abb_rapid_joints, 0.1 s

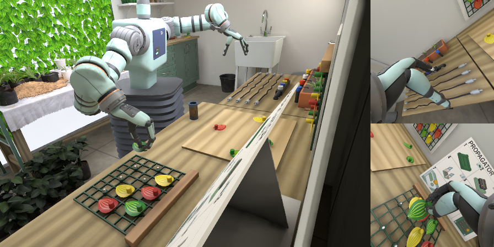R joints -10 51 61 91 103 -112 7, 268 -674 123, 0 1 -100, 99 -10 0, 5, tips 12 29 104, 20 48 105, 5 46 105. L joints 93 36 -64 111 100 -122 131, 468 -3 224, 0 0 -100, -100 0 0, 81, tips 13 10 103, 18 -89 104, 3 -90 105. Torso joints 260. Camera 500 -1109 412, -24 86 -45, 97 23 -7
T_ROB_R: MoveAbsJ [-9.5,51.3,61.2,90.6,102.9,-111.6,6.8], vmax, fine, tool0;
T_ROB_R: g_MoveTo 5.0;
T_ROB_R: Set_thumb [12.4,29.3,104.0];
T_ROB_R: Set_index [19.6,47.8,105.2];
T_ROB_R: Set_middle [5.0,45.9,105.0];
T_ROB_L: MoveAbsJ [93.0,36.1,-63.5,110.5,100.3,-122.2,130.7], vmax, fine, tool0;
T_ROB_L: g_MoveTo 80.6;
T_ROB_L: Set_thumb [12.7,10.3,103.3];
T_ROB_L: Set_index [17.8,-89.0,104.3];
T_ROB_L: Set_middle [3.4,-89.5,105.2];
Set_torso [259.6];

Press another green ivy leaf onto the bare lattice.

T_ROB_R: MoveAbsJ [-7.7,47.1,61.1,86.0,100.6,-110.5,-4.8], vmax, fine, tool0;
T_ROB_R: g_MoveTo 0.0;
T_ROB_R: Set_thumb [12.9,38.9,101.0];
T_ROB_R: Set_index [18.5,42.1,103.2];
T_ROB_R: Set_middle [4.7,40.0,102.0];
